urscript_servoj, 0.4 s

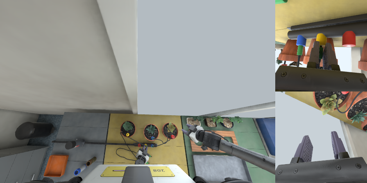R joints -39 81 -27 129 14 -29 34, 203 -357 301, 32 27 -91, -64 77 0, 44. L joints -35 -2 -44 70 -86 -23 72, 41 -65 74, 55 -32 -77, 53 85 3, 12. Torso joints 719. Base. Head 0 69. Camera 216 0 1023, 36 0 -93, 0 -100 0
servoj([-0.6750, 1.4126, -0.4711, 2.2536, 0.2370, -0.5061, 0.5952]) # right
rq_move(135) # right
servoj([-0.6080, -0.0356, -0.7631, 1.2300, -1.5010, -0.4047, 1.2577]) # left
rq_move(222) # left
set_torso([0.719])
set_base([0.000, 0.000, 0.0000])
set_head([-0.0015, 1.1987])

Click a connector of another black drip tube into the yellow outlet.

servoj([-0.6823, 1.4192, -0.4664, 2.2574, 0.2312, -0.5052, 0.6053]) # right
servoj([-0.5810, -0.0527, -0.7558, 1.1591, -1.5048, -0.4083, 1.2774]) # left
rq_move(255) # left
set_torso([0.718])
set_base([0.000, 0.000, -0.0001])
